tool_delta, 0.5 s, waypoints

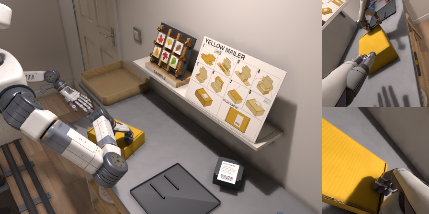R -202 988 1098, 2 99 -11, 70 6 71, 54, tips 15 13 124, 21 83 125, 4 81 125, -12 81 122, -28 83 110. L -476 975 1338, 10 99 -2, -89 10 44, 30, tips 55 -104 75, 27 -144 97, 4 -153 102, -18 -145 97, -40 -123 85. Base. Camera 1899, 0 58 81, 100 1 0

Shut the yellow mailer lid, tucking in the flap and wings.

R501502508504498501502t500500500i500503500m500500499r500500500l500500500 L501506501499503498499t500500500i500500500r500500500l499500499 B500500500
